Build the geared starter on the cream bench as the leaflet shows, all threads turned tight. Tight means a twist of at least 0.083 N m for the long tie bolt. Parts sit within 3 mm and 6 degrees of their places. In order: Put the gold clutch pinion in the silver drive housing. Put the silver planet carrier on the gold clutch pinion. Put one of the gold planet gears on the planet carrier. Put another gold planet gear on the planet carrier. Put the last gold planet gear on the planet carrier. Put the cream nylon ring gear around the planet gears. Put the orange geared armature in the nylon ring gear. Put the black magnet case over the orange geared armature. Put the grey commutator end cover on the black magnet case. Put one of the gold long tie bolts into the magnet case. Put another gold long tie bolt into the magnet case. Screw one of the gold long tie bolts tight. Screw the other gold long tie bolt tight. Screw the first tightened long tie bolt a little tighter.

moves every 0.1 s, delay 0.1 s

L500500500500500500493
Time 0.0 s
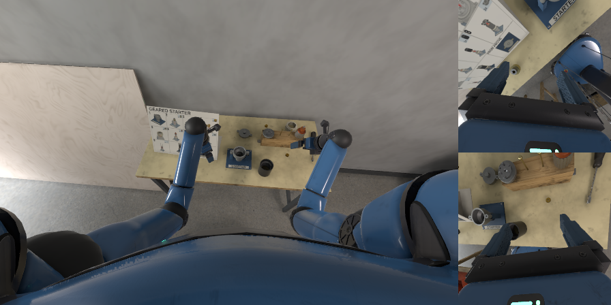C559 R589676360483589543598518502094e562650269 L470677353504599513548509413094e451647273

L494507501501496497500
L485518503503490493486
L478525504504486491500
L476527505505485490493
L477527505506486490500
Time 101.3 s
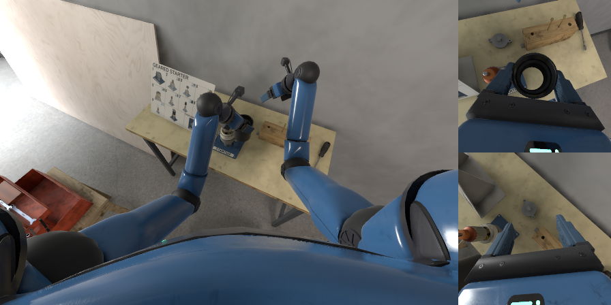C559 R546631401474582551589500545080e556631307 L513627362551577538559500420076e461636289

L475476529501494500500
L471484533500493500500
L470491534501494500500
L481500521501496500500
L494505505
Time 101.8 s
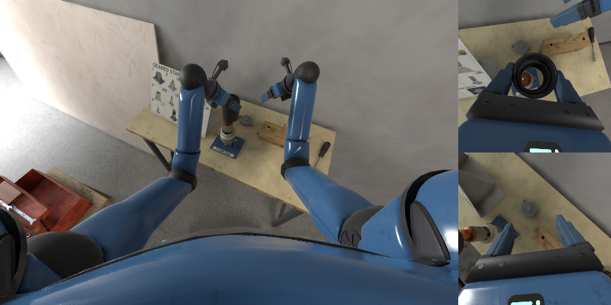C559 R546631401474582551589500545080e556631306 L498620380547577543568500427076e457630298

L500503497
hold
hold
L500497498
L500497499501500499500
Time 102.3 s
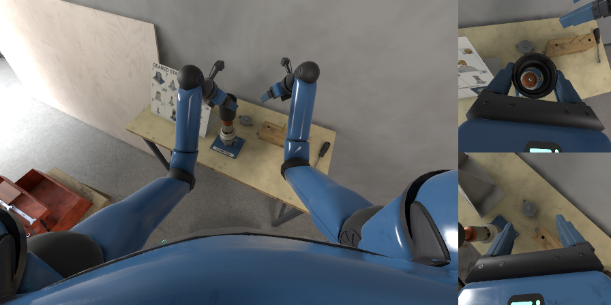C559 R546631401474582551589500545080e556631307 L498621380546577543568500427076e457630298

hold
L499499498
L500502498
L500509498
L500517498
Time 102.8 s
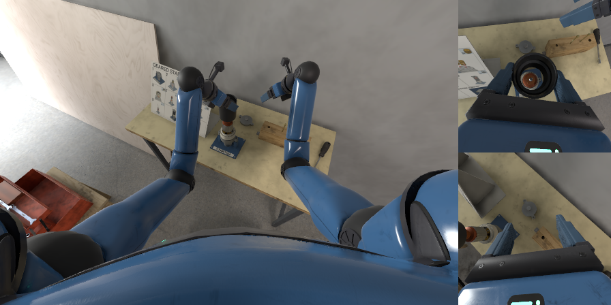C559 R546631401474582551589500545080e556631307 L498623380547577544568500427076e457632296

L499522498
L499523498
L499520498
L500513498
L500508498
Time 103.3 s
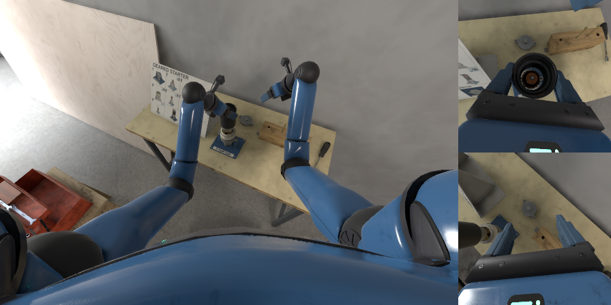C559 R546631401474582551589500545080e556631307 L498637380547577544568500427076e455637290

L500507498
L499508499
L499510499
L499511498
L500511498
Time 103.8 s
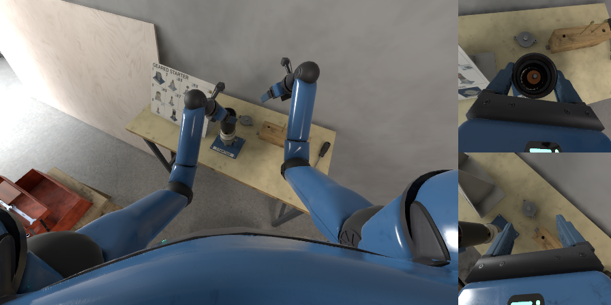C559 R546631401474582551589500545080e556631307 L498644380547577544568500427076e454639287

L500510498
L500507498
L499506498
L499506498
L499504498
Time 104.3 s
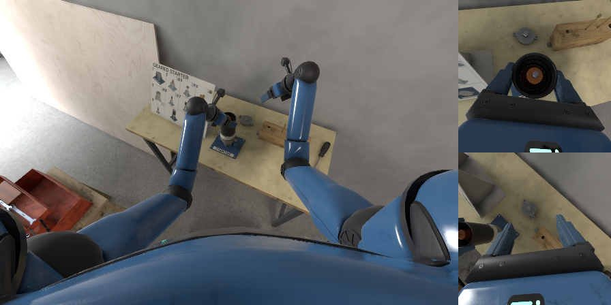C559 R546631401474582551589500545080e556631307 L498650380547577544568500427076e454640284

hold
hold
hold
L500500499
L500501500499500500518
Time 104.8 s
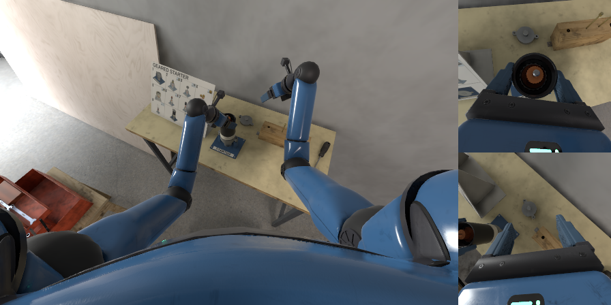C559 R546631401474582551589500545080e556631307 L498650380547577544568500427076e454640285

hold
hold
hold
hold
hold
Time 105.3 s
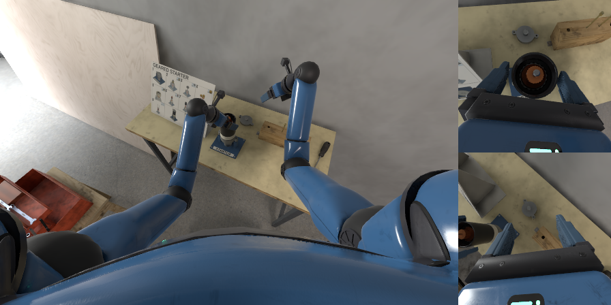C559 R546631401474582551589500545080e556631307 L498650381547577543568499427094e454640285

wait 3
L500499499
hold
hold
R491519507501500500495 L494485494
R483539515502501501489 L489470489
R480546517502501501500 L487465488
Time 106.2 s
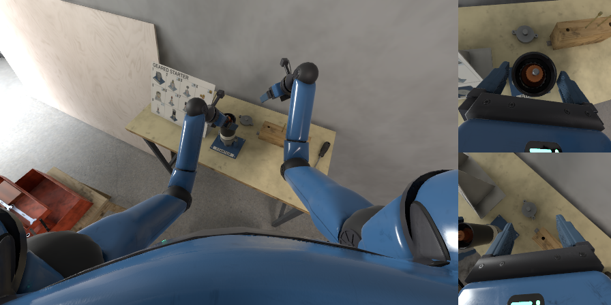C559 R543637404474581552589500545080e554632305 L496646379547577544568500427094e453640286

R480545517502501501484 L486470487501500500493
R481545517502501501500 L484488482503498497500
R481546517503501501495 L482507476505496495486
R481545517503501501500 L480515473506495494500
R480544516503501501495 L481514475506496494500
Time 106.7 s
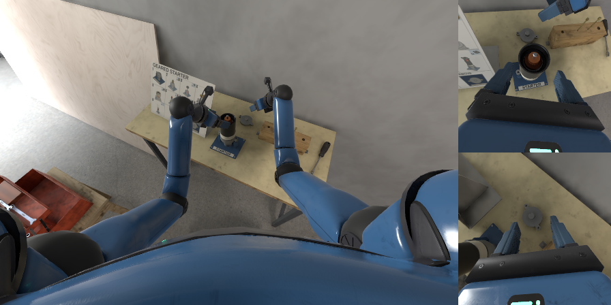C559 R532662413473579555590500544059e549634303 L487639368549572550571500430080e448646273

R480545517 L488508485503497496500
R482543516502502500500 L497503495501499499500
R490526511 L500501501
R497510503
hold
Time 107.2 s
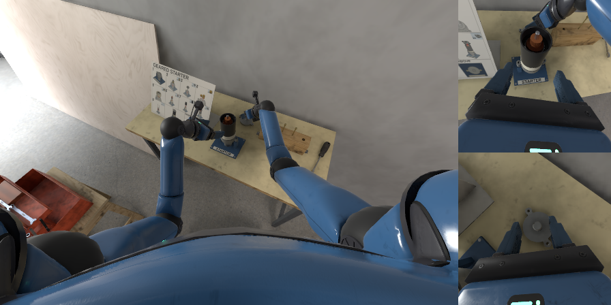C559 R524682421474577558591500542054e546631307 L483642363550567555574500432080e446649266

hold
hold
hold
hold
L500501501
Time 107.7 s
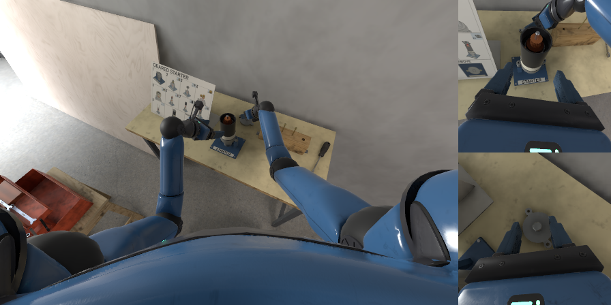C559 R524682421474577558591499542054e546631307 L483642363550567555574500432080e446649267

hold
hold
hold
R499509505
R498519509500500501500
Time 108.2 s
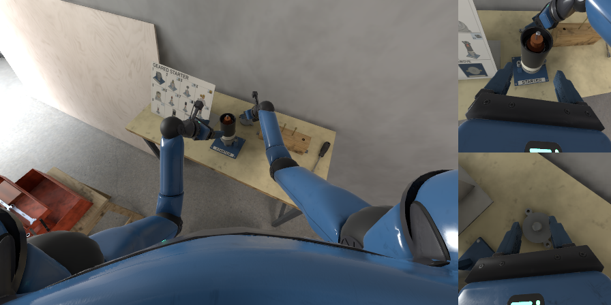C559 R524682421474577558591499542054e546630308 L483642364550567555574500432080e446649267

R498519507
R500514503
R500507501
hold
R500499499
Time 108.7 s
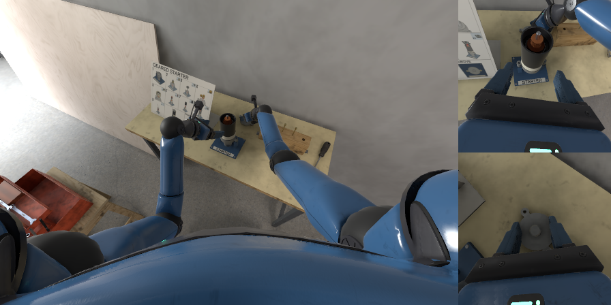C559 R524690424473577558591500542054e546626312 L483642363550567555574500432080e446649266

R500499499500500500460
R500500500500500500460
R500500500500500500460
hold
R500500499500500500460
